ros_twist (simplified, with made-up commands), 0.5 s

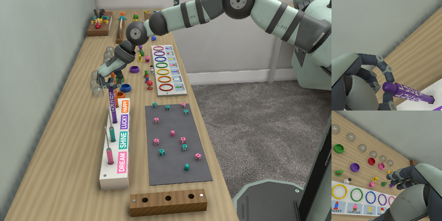R 546 -266 330, 0 0 -100, 97 -26 0, 81, tips 13 -10 103, 18 89 104, 3 90 105, -11 90 102. L 710 206 168, 0 0 -100, -87 -50 0, 1, tips 8 -29 90, 22 -47 92, 5 -37 60, -9 -35 53. Base. Camera 361 940 600, 19 -82 -54, -98 -22 -1

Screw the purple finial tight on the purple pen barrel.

right_twist: {linear: {x: 0.000, y: 0.000, z: 0.000}, angular: {x: 0.00, y: 0.00, z: 0.00}}
right_gripper: {position: 0.081}
right_thumb: {thumb_x: 0.000, thumb_y: 0.000, thumb_z: 0.000}
right_index: {index_x: 0.000, index_y: 0.000, index_z: 0.000}
right_middle: {middle_x: 0.000, middle_y: 0.000, middle_z: 0.000}
right_ring: {ring_x: 0.000, ring_y: 0.000, ring_z: 0.000}
left_twist: {linear: {x: 0.000, y: 0.000, z: 0.000}, angular: {x: 0.00, y: 0.00, z: 0.00}}
left_gripper: {position: 0.008}
left_thumb: {thumb_x: 0.010, thumb_y: 0.016, thumb_z: 0.002}
left_index: {index_x: -0.006, index_y: -0.019, index_z: 0.003}
left_middle: {middle_x: 0.000, middle_y: 0.000, middle_z: 0.000}
left_ring: {ring_x: 0.000, ring_y: 0.000, ring_z: 0.000}
cmd_vel: {linear: {x: 0.000, y: 0.000}, angular: {z: 0.000}}
